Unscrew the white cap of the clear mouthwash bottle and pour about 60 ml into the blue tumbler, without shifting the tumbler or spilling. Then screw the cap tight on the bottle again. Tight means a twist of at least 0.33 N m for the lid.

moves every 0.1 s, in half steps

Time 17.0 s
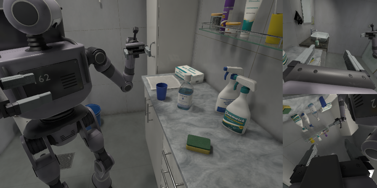C530 R429548349564507577427474563094e357605314 L496551432520507402402505480094e468617492

hold
Le489496517
Le474488542
Le465482557
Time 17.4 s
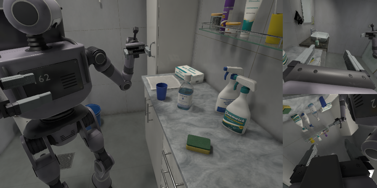C530 R429548349564507577427474563094e357605314 L496551432520507402402505480094e466616497

Le464476559
Le461472558
Le463470555
Le464468551
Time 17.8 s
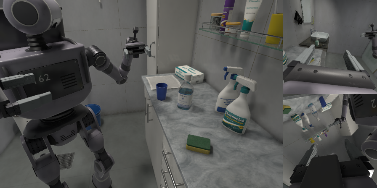C530 R429548349563507577427474563094e357605314 L496551432520507402402505480094e458610509

Le466464548
Le467462546
Le466460542
Le468458540
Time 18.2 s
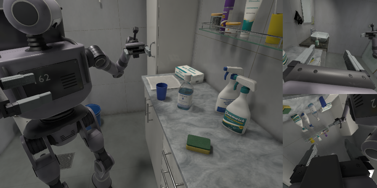C530 R429548349563507577427474563094e357605314 L496551432520507402402505480094e451602519

Le469456537
L498500500e470456533
Le473456528
R502500502500500502500 L507506496496498499500
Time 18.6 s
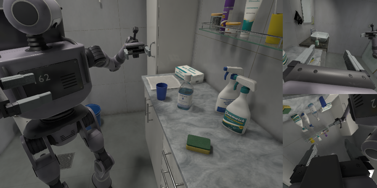C530 R429548349563507577427474563094e357605314 L496551432520507402402505480094e445593526

R505502503501502506500 L517516492491494498500e492520490
R509504504502504510500 L532528487483490498500e489544476
R511504506503504514500 L543538480476486495500e481550471
R514506507506504519500 L553548478474482493500e479552468
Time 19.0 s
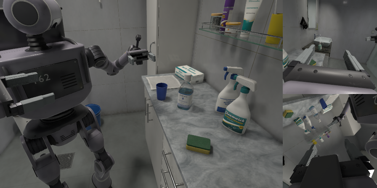C530 R431549350564511576431467564094e357604313 L503558429528493404404505471094e442599522

R516506509507506523500 L558554477472478492500e480560457
R519506510507508523500 L560556477474472491500e481558453
R519508510508508525500 L560556477477468491500e485552452
R519508510508508525500 L557554479484466493500
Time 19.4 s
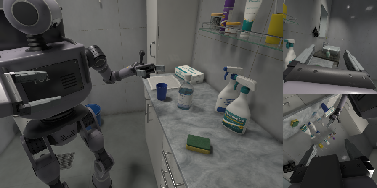C530 R435551352566519573442451565094e358600310 L516570424546474415413504452094e439612513

R521508510508508525500 L554552484489464494500
R521508512508510525500 L550546487491464496500
R519508510507510523500 L545542488494464499500e533480519
R519506510507510523500 L540538493498462502500e565442555
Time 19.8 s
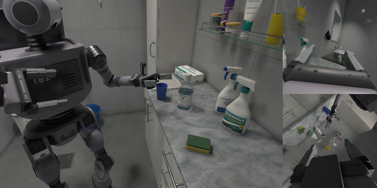C530 R439552354567527570456439566094e360596308 L526579420565468431428503431094e440616508

R519506510507510523500 L534538499501462504500e570452540
R521508512509512523500 L535536501501460506500
R521508510509512523500 L531530503504462507500
R519506510507512523500 L528528504504462509500
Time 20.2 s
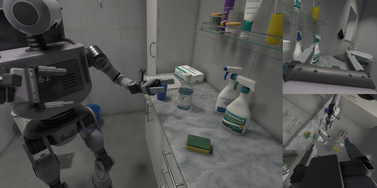C530 R443554356567533566471430565094e363592306 L532585420581471449447502415094e452611511

R519508510507512523500 L524526507504462509500
R519508510507512523500 L522524507502464510500
R519508510509512523500 L522522507503464512500
R519506510509514523500 L520522508503464512500
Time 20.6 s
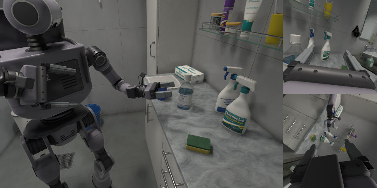C530 R448556359567541562491422562094e367587305 L537591422595480476476502403094e455618501

R519508510507516521500 L519522510503464514500
R519508510507516521500 L517520513501464514500
R519508512509514521500 L515518513499464513500
R519506510509514521500 L515520513499464513500
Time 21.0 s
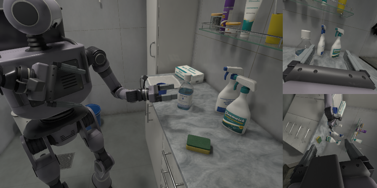C530 R452557361566548557511418557094e371583305 L540595425599489502502501400094e455626486

R519506510507516521500 L516520515499466515500
R519506510507518521500 L514520515499466513500
R521508510506518519500 L514520515497464513500
R519508510508516519500 L514520515497464513500
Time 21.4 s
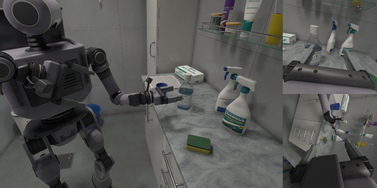C530 R456559363565555551530419550094e376579306 L543600428596498528528501404094e456629471

R519506510508516519500 L514520515495464513500
R519506510506518519500 L512522518494464511500
R519508510506520519500 L512520518494464511500
R519508510508520519500 L512520518492464510500
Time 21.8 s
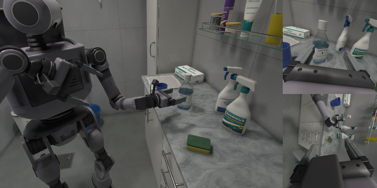C530 R460560365564562546547422540094e381575307 L546604432585507552552501415094e459629457

R519508510508518517500 L512522516492464510500
R516506509506518517500e528488514 L512524516492464510500
R516506509505518515500 L512522516492464510500
R514504509505516513500 L510520516493466508500
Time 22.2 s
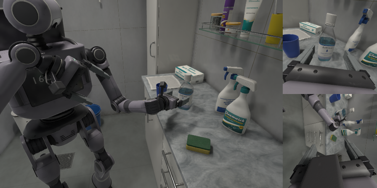C530 R464562367562567541561426529094e387572310 L549608435567516572573500432094e463626445

R513504505505514511500 L509520512493470506500
R510504506504510509500 L508516510495478503500
R507504503503508505500 L506510507497484503500
R502500502500504502500
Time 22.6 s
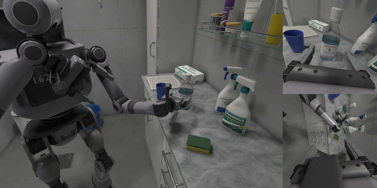C530 R465562368561570538567429523094e390570311 L550611437556520581582500443094e468622439

L500500500498498500500
hold
hold
L508508510
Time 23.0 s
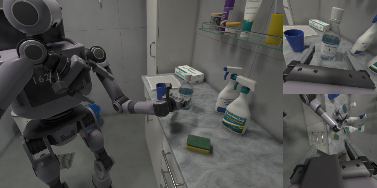C530 R465562368561570538567429523094e390570311 L550611437555521581583500444094e468622438

L517518523
L529528537
L535534548
L541532558
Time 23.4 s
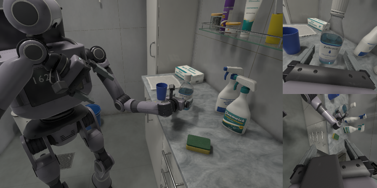C530 R465562368561570538567429523094e390570311 L556617446555521581583500444094e469622443

L542526562
L539518557
L531512547
L524510536
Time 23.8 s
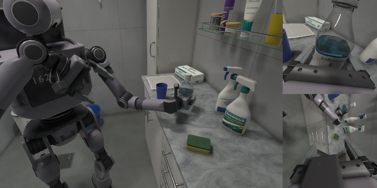C530 R465562368561570538567429523094e390570311 L563621456555521581583500444094e472622449

L518506525
L509504514
hold
L500500500
hold
L500498500500500500497
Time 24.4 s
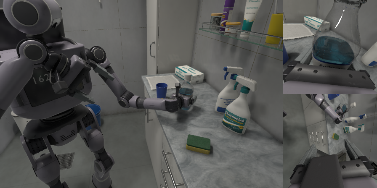C530 R465562368561570538567429523094e390570311 L566622460555521581583500444094e473622451

hold
L500500500
hold
L500500500500500500497
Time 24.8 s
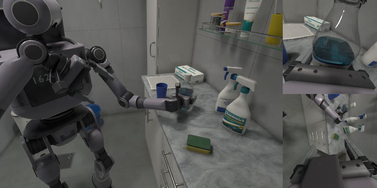C530 R465562368561570538567429523094e390570311 L566622460555521581583500444091e474622451

hold
L500500500500500500497
hold
L500500500500500500497
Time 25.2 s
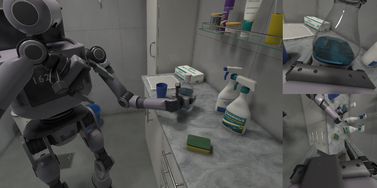C530 R465562368561570538567429523094e390570311 L566622460555521581583500444085e474622451

hold
L500500500500500500497
hold
L500500500500500500497
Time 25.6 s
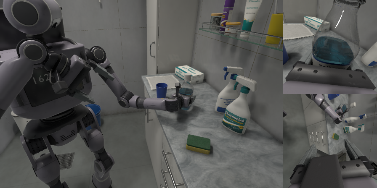C530 R465562368561570538567429523094e390570311 L566621460555521581583500444079e474622451

hold
L500500500500500500497
hold
L500500500500500500497
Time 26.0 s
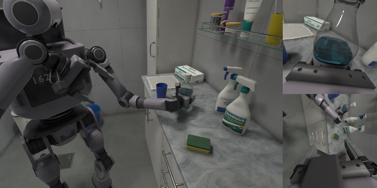C530 R465562368561570538567429523094e390570311 L566621460555521581583500444075e474622451

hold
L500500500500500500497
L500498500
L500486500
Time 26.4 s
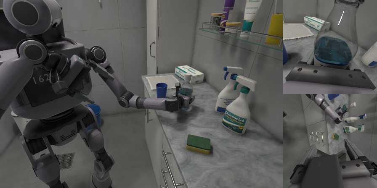C530 R465562368561570538567429523094e390570311 L566621460555521581583500444073e474622451

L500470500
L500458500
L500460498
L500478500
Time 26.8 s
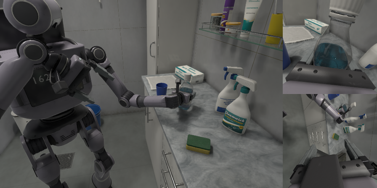C530 R465562368561570538567429523094e390570311 L566616460555521581583500444075e475621451

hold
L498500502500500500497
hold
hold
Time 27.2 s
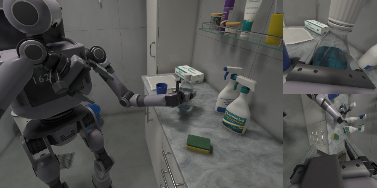C530 R465562368561570538567429523094e390570311 L566614460555520581583500444079e475621451

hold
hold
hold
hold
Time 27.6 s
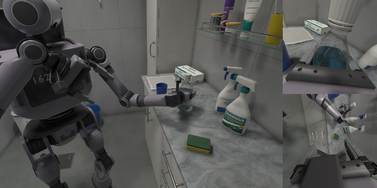C530 R465562368561570538567429523094e390570311 L566614460555520581583500444076e475621451

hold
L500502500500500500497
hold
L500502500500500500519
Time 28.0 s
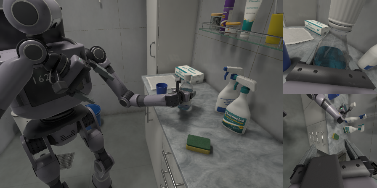C530 R465562368561570538567429523094e390570311 L566614460555520581583500444075e475621451

hold
hold
hold
hold
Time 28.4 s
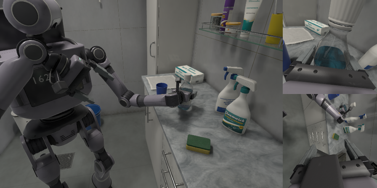C530 R465562368561570538567429523094e390570311 L566614460555521581583500444094e475621451

hold
R500500500
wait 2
L500514500
L500530500500498500500
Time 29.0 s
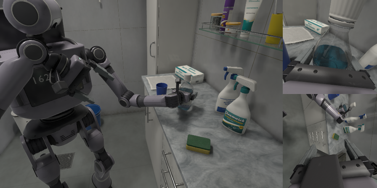C530 R465562368561570538567429523094e390570311 L566616460555520581583500444094e475621451

L500538500
L500532500
L500520500
hold
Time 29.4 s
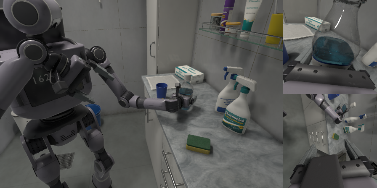C530 R465562368561570538567429523094e390570311 L566622460555520581583500444094e474622451

hold
hold
L500500500500500500497
hold
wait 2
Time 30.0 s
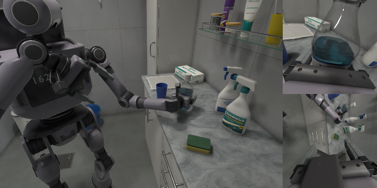C530 R465562368561570538567429523094e390570311 L566622460555520581583500444091e474622451

L500500500500500500497
hold
L500500500500500500497
hold
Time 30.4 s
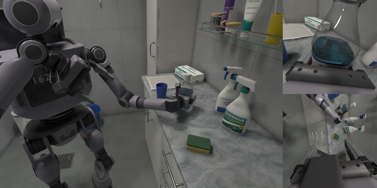C530 R465562368561570538567429523094e390570311 L566622460555520581583500444085e474622451

L500500500500500500497
hold
L500500500500500500497
hold
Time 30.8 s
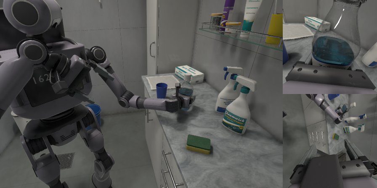C530 R465562368561570538567429523094e390570311 L566622460555520581583500444080e474622451

L500500500498500500497
hold
L500500500500500500497
hold
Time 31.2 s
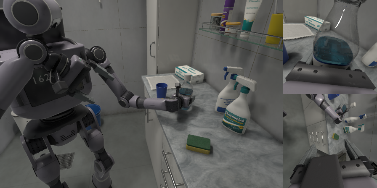C530 R465562368561570538567429523094e390570311 L566622460555521581583500444075e474622451

L500498500500500500497
hold
hold
L500500500500500500497
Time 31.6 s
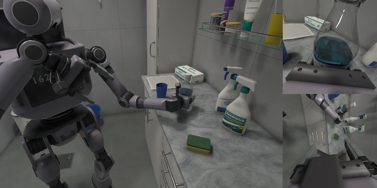C530 R465562368561570538567429523094e390570311 L566622460555521581583500444073e474622451

L500496500
L500484500
L500468500
L500458500
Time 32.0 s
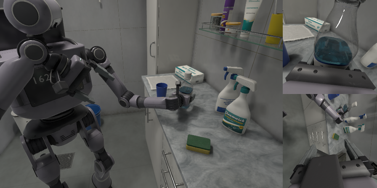C530 R466562368561570538567429523094e390570311 L566618460555521581583500444073e474621451

L500460500
L500476500
hold
L498498500
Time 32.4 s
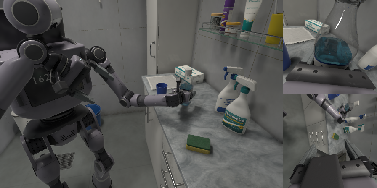C530 R465562368561570538567429523094e390570311 L566614460554521581583500444073e475621450

hold
R500500500500500500468 L498496498
R502502502500502502500 L491496488502504498500
R505502503501504504500 L481494471503510495500
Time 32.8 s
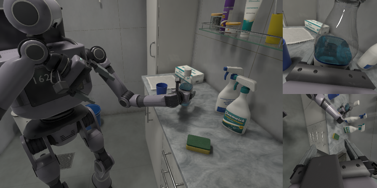C530 R466562369560570537568430522094e390570311 L565614458556520580582500443073e475621451

R510504506499508506500 L467494452505516493500
R512504508498512509500 L455490436504520491500
R516506509499514513500 L446492424506522489500
R521508512499516513500 L443488416505524487500
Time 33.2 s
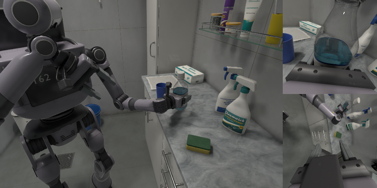C530 R469563370559574532573434518062e394566314 L557613447567514573574497433073e466625451

R523510513499518515500 L440490411505526487500
R523508513499520515500 L440488411507528486500
R523508513499520515500 L440488411507528486500
R523508513497520513500 L441488410507526486500
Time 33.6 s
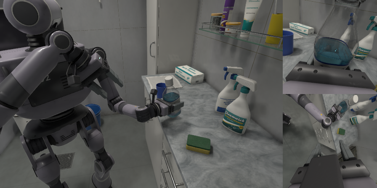C530 R474566373554581523583444506062e400562319 L542611425583502556556494417073e457629451

R526508515497522513500 L441488408507526486500
R526508515497522513500 L439488409507528486500
R524508515497522513500 L439488409505528487500
R523508513496522511500 L437488409507528486500
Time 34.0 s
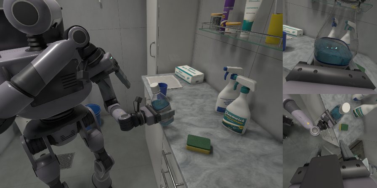C530 R480567376548587512588452493062e406556326 L529609406592491538538493408073e451630450

R523506511498520511500 L439488409508526488500
R521508512498518509500 L440490411508526488500
R517506511497516507500 L445488416506526489500
R514504509497514507500 L450490429506522489500
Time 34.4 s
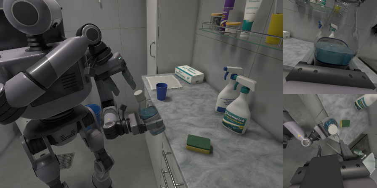C530 R484569378544590505589458483062e411553333 L516607388596481519519496402073e447631446

R510502506497510505500 L464492447504516491500
R507502505498506502500e502486508 L475496462503512495500
L490496482
L497496495
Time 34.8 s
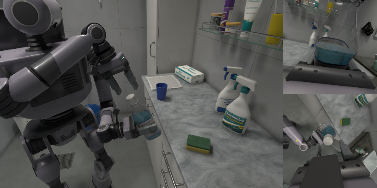C530 R486569379542591502589459480062e412550336 L512607381597478512512497401073e446630444

hold
hold
R500506502502504500500
R503516503504508501500
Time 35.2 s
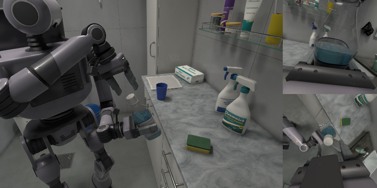C530 R486570379542591503588459477062e412550336 L512607381597478512512497401073e446630444

R505528505506514501500
R508536507508518500500
R511540506508518500500
R515538503506516501500
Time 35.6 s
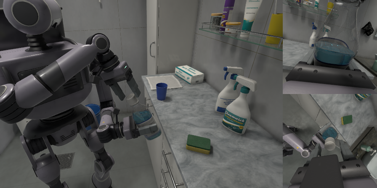C530 R488578380542591503585461465062e413554336 L512607381597478512512497401073e446630444

R513532501506514501500
R508524500504510501500
R504512499502506500500
hold
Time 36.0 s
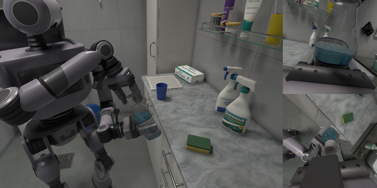C530 R490582380542591502583462458062e413557337 L512607381597478512512497401073e446630444

hold
hold
hold
hold
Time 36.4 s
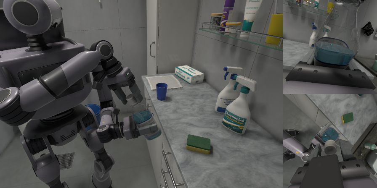C530 R490582380542591502583462458062e413557337 L512607381597478512512497401073e446630444

hold
R498498500
hold
hold
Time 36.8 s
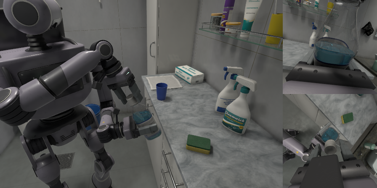C530 R490582380542591502583462458062e413557337 L512607381597478512512497401073e446630444

hold
R500498498500500500460
R500498498500500500460
R500498498500500500460
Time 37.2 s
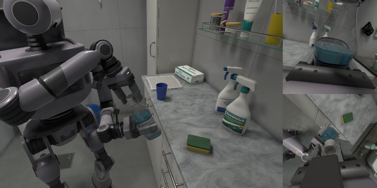C530 R490581380542591502583462458062e413557337 L512607381597478512512497401073e446630444

hold
hold
R500500500500500500460
R500500500500500500490
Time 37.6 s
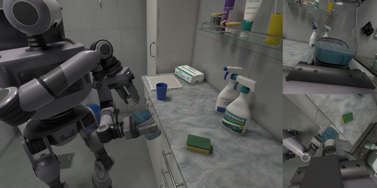C530 R490581380542591502583462458036e413557337 L512607381597478512512497401073e446630444

R498500500500500500490
R498500500500500500490
hold
hold
